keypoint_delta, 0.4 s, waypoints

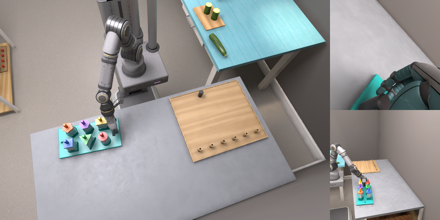R -217 1108 383, 0 100 -1, 22 -1 -98, 22, tips 13 21 104, 19 55 105, 3 56 105. Base. Camera 1988, 4 91 41, 100 -4 0

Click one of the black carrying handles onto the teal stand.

R498479499498500513502501495t500496500i501506500m502505500 B500500500
